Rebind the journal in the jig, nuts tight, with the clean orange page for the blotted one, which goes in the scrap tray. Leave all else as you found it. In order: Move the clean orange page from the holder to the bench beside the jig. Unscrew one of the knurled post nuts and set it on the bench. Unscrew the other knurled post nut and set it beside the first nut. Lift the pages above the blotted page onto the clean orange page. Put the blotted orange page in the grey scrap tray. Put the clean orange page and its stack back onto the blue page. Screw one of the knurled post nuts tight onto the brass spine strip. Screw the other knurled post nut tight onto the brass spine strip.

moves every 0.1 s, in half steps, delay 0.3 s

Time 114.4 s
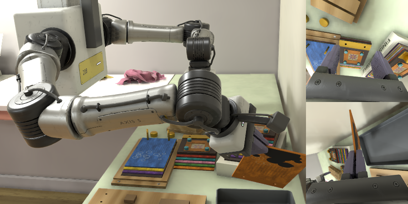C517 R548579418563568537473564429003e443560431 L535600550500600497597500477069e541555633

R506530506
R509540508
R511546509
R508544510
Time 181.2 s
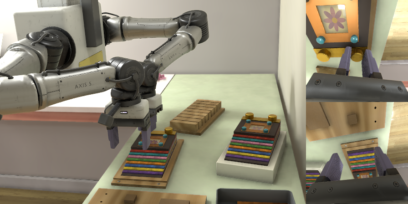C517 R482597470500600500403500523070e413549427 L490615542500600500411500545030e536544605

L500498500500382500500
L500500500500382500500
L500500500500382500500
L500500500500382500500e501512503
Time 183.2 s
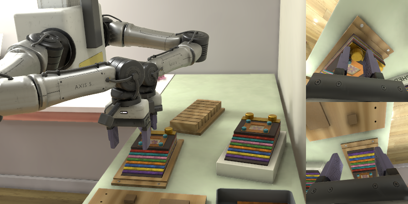C517 R482597470500600500403500523070e413549427 L490615542500600500592500539030e536563610

L498502499500384500500
L500500500500382500500
L500500500500382500500e494528506
L500500500500388500469
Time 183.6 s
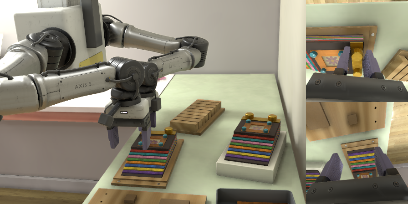C517 R482597470500600500403500523070e413549427 L490615542500600500533500594030e535568610

L500500500500416500500
L500500500500448500500
L500500500500478500500
hold
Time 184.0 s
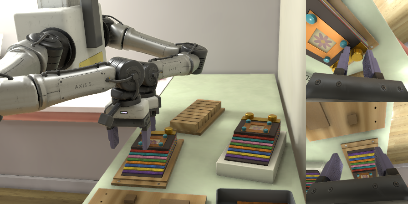C517 R482597470500600500403500523070e413549427 L490615542500600500453500589030e534574611

hold
hold
hold
L500500500500546500500
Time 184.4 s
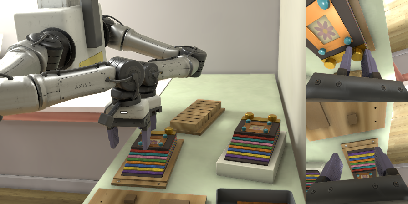C517 R482597470500600500403500523070e413549427 L490615542500600500434500575023e533577611

L500500500500592500500
L500500500500616500500
L500500500500618500500e510462495
L500500500500618500500
L500500500500618500500
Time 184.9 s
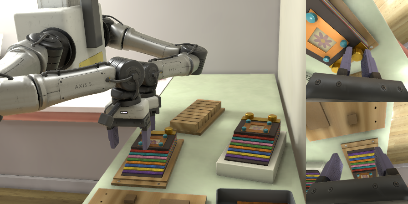C517 R482597470500600500403500523070e413549427 L490615542500600500470500595023e534574611

L500500500500618500500
L500500500500618500500
L500500500500618500500e505470496
L500500500500618500500
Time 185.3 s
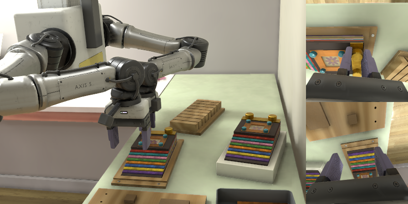C517 R482597470500600500403500523070e413549427 L490615542500600500550500586023e536567610

L500500500500616500500
L500500500499616502500
L500500500500618500500
L500500500500618500500e502474494
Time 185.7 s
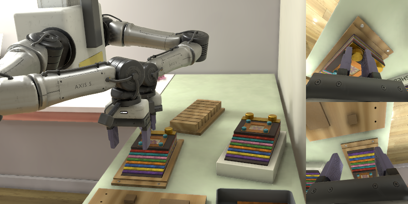C517 R482597470500600500403500523070e413549427 L490615542500600500598500521023e536561609

L500500500500618500500
L500500500500618500500
L500500500500618500500
L500500500500618500500
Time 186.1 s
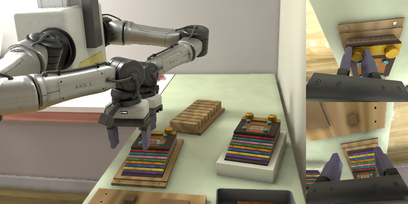C517 R482597470500600500403500523070e413549427 L490615542500600500581500442023e537557608

L500500500500618500500e498476492
L500500500500618500500
L500500500500618500500
L500500500500618500500
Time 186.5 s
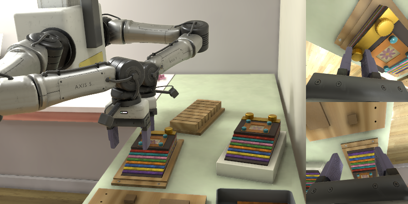C517 R482597470500600500403500523070e413549427 L490615542500600500522500402023e537553607

L500500500500618500500
L500500500500618500500
L500500500500618500500
L500500500500618500500
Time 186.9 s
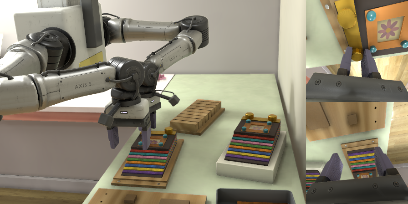C517 R482597470500600500403500523070e413549427 L490615542500600500434500425023e537548606

L500500500500618500500e497480493
L500500500500612500510
L500500500500584500507
L500500500500542500500
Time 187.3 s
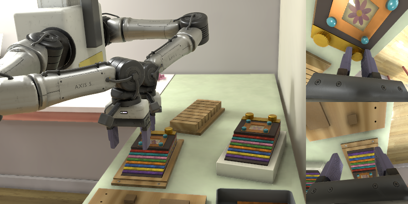C517 R482597470500600500403500523070e413549427 L490615542500600500400500499023e537546606

L500500500500476500500
L500500500500418500500
L500500500500388500500
L500500500500382500500
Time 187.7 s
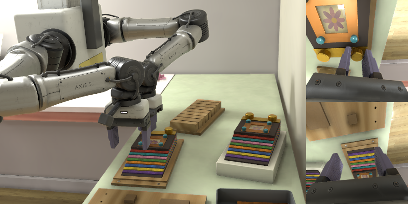C517 R482597470500600500403500523070e413550427 L490615542500600500410500544031e536543605

L500500500500382500500e502508501
L500500500500382500500
L500500500501382498500
L500500500500382500500
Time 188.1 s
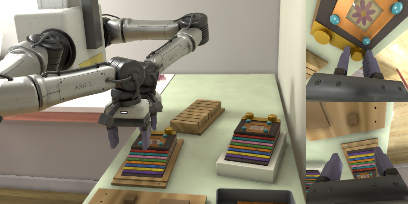C517 R482597470500600500403500523070e413550427 L490615542500600500405499469030e537546606

L500500500500384500500
L500500500500384500500
L500500500500382500500
L500500500500382500500
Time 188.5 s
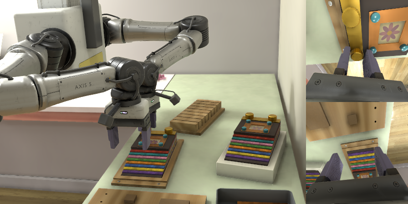C517 R482597470500600500403500523070e413549427 L490615542500600500459500409030e537548606

L500500500500382500500
L500500500500382500500e497518501
L500500500500382500500
L500500500500382500500
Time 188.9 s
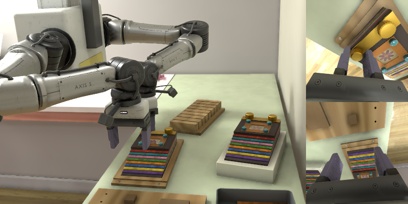C517 R482597470500600500403500523070e413549427 L490615542500600500539500408030e537553608

L500500500500382500500
L500500500500382500500e498520503
L500500500500384500500
L500500500500382500500
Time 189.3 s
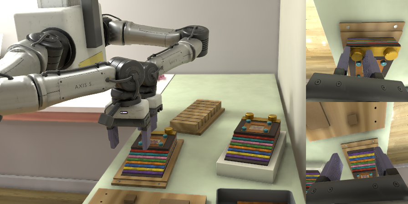C517 R482597470500600500403500523070e413549427 L490615542500600500595500468030e537557609

L500500500500382500500
L500500500500382500500
L500500500500382500500e494524501
L500500500500382500500
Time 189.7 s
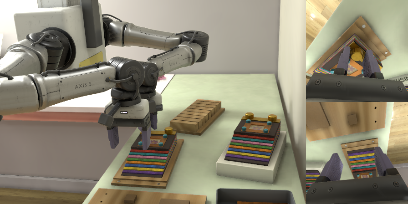C517 R482597470500600500403500523070e413549427 L490615542500600500587500549030e536562609

L500500500500382500500
L500500500500384500500
L500500500500384500500
L500500500500388500469e493526503
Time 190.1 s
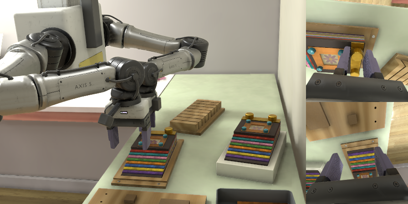C517 R482597470500600500403500523070e413549427 L490615542500600500523500597030e535567610

L499500502500416500500
L500500500500450500500
L500500500500478500500
L500500500500492500500
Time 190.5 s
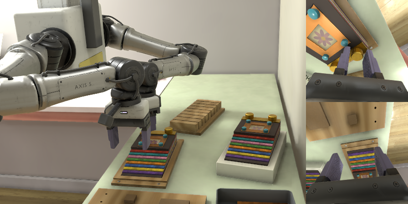C517 R482597470500600500403500523070e413549427 L490615542500600500446500584030e534574611

hold
hold
hold
hold
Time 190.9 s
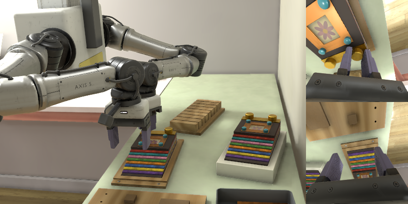C517 R482597470500600500403500523070e413549427 L490615542500600500434500575023e533576611

L500500500500546500500
L500500500500592500500
L500500500500616500500
L500500500500618500500e509464497
L500500500500618500500
L500500500500618500500
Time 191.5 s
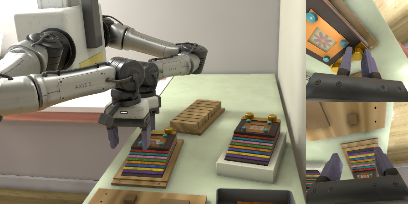C517 R482597470500600500403500523070e413549427 L490615542500600500469500595023e534573611

L500500500500618500500
L500500500500618500500
L500500500500618500500e504468493
L500500500500618500500
